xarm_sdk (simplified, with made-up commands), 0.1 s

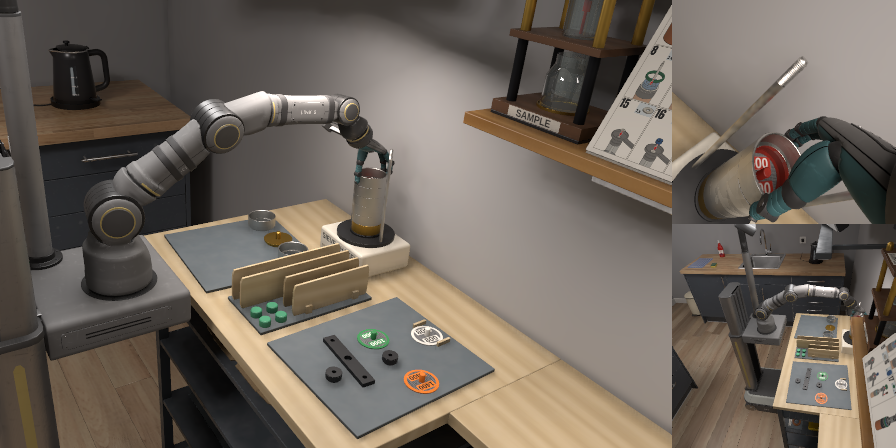R 693 -9 1078, 3 -1 -100, 100 -4 3, 72, tips 11 -4 105, 21 81 105, 5 81 105. Base. Camera -255 -1155 1663, 54 72 -44, 82 -56 8
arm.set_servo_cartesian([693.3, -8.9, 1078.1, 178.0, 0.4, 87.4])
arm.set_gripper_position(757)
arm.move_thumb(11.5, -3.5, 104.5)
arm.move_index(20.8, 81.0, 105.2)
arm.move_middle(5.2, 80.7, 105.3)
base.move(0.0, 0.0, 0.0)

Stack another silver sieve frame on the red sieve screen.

arm.set_servo_cartesian([692.7, -9.6, 1079.7, 178.0, 0.4, 87.4])
arm.set_gripper_position(773)
arm.move_thumb(11.5, -4.1, 104.6)
arm.move_index(20.7, 81.6, 105.1)
arm.move_middle(5.1, 81.5, 105.2)
base.move(0.1, 0.0, 0.0)
